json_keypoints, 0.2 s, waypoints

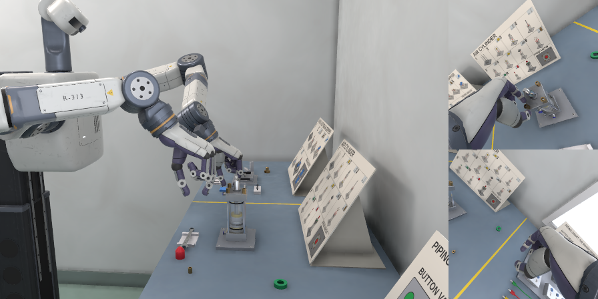R 500 -369 274, 0 0 -100, 98 17 0, 12, tips 15 28 124, 16 66 126, 7 44 74, -10 40 66, -22 39 60. L 537 22 176, 0 -1 -100, -99 -14 0, 8, tips 15 -30 124, 15 -64 126, 7 -43 67, -10 -41 60, -22 -40 53. Base. Camera 629 -1146 517, -9 98 -20, 100 9 -1
{"right": {"points": [500.8, -369.2, 393.6, 484.6, -371.9, 273.7, 516.1, -366.4, 273.6], "thumb": [15.1, 27.8, 124.2], "index": [15.5, 65.9, 125.6], "middle": [6.5, 43.6, 73.8], "ring": [-10.3, 40.3, 65.6], "little": [-21.5, 39.0, 59.7]}, "left": {"points": [537.3, 22.9, 295.7, 523.4, 20.2, 175.7, 551.0, 24.2, 175.7], "thumb": [15.0, -30.5, 124.3], "index": [15.1, -63.8, 125.7], "middle": [6.7, -42.8, 67.2], "ring": [-10.2, -41.1, 59.6], "little": [-21.6, -39.9, 53.3]}, "base": [0.0, 0.0, 0.000]}

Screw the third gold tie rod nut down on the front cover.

{"right": {"points": [501.1, -370.3, 393.0, 485.2, -372.8, 273.0, 515.9, -367.3, 272.9], "thumb": [15.0, 27.7, 124.2], "index": [15.4, 65.8, 125.5], "middle": [6.5, 43.1, 73.3], "ring": [-10.3, 40.3, 65.7], "little": [-21.2, 39.0, 59.7]}, "left": {"points": [538.3, 21.7, 295.0, 526.0, 12.8, 175.1, 549.1, 29.6, 174.9], "thumb": [15.1, -30.1, 124.3], "index": [14.8, -64.7, 125.7], "middle": [5.9, -42.9, 70.9], "ring": [-10.3, -40.6, 63.0], "little": [-20.9, -39.4, 57.7]}, "base": [-0.1, 0.2, 0.000]}
